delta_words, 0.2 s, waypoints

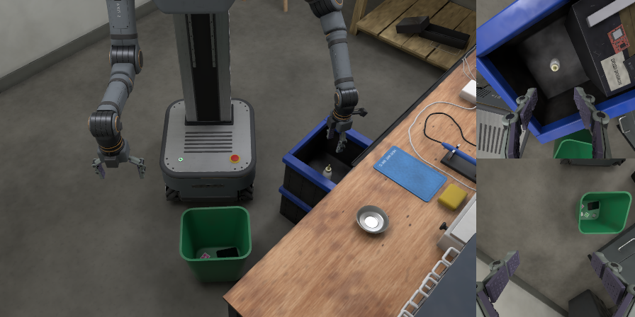R -350 1069 777, 0 100 0, 100 0 1, 106. L 354 1258 1070, 0 100 0, 35 0 -94, 60. Camera 1730, 0 79 62, 100 1 0

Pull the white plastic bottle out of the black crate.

R down 27 tipaway 0 L left 1 down 27 away 1
